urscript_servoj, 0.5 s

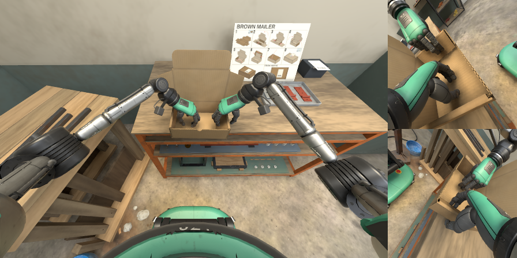R joints 43 33 -32 93 70 -88 -56, 499 -143 49, 4 -12 -99, 3 99 -12, 43, tips 15 23 124, 23 80 126, 6 80 125, -10 40 66, -21 39 60. L joints 60 26 -59 77 84 -71 -56, 516 27 17, 0 1 -100, 5 100 1, 27, tips 16 -26 124, 24 -68 125, 6 -68 125, -10 -41 64, -22 -39 59. Torso joints 233. Base. Head 0 46. Camera 135 0 495, 59 0 -81, 0 -100 0
servoj([0.7570, 0.5693, -0.5619, 1.6239, 1.2166, -1.5443, -0.9793]) # right
rq_move(142) # right
set_thumb([0.015, 0.023, 0.124]) # right
set_index([0.023, 0.080, 0.126]) # right
set_middle([0.006, 0.080, 0.125]) # right
set_ring([-0.010, 0.040, 0.066]) # right
set_little([-0.021, 0.039, 0.060]) # right
servoj([1.0462, 0.4512, -1.0338, 1.3455, 1.4688, -1.2357, -0.9818]) # left
rq_move(183) # left
set_thumb([0.016, -0.026, 0.124]) # left
set_index([0.024, -0.068, 0.125]) # left
set_middle([0.006, -0.068, 0.125]) # left
set_ring([-0.010, -0.041, 0.064]) # left
set_little([-0.022, -0.039, 0.059]) # left
set_torso([0.233])
set_base([0.000, 0.000, 0.0000])
set_head([-0.0004, 0.8033])

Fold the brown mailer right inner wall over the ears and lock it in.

servoj([0.7785, 0.5556, -0.5825, 1.6008, 1.1979, -1.5601, -0.9702]) # right
rq_move(157) # right
set_thumb([0.015, 0.027, 0.124]) # right
set_middle([0.006, 0.079, 0.125]) # right
set_ring([-0.010, 0.040, 0.067]) # right
servoj([1.0317, 0.4452, -1.0416, 1.3170, 1.4654, -1.2247, -1.0071]) # left
rq_move(175) # left
set_thumb([0.015, -0.025, 0.124]) # left
set_index([0.024, -0.069, 0.125]) # left
set_middle([0.006, -0.069, 0.125]) # left
set_little([-0.021, -0.039, 0.058]) # left
set_torso([0.232])
set_base([0.000, 0.000, 0.0002])
set_head([0.0023, 0.8036])
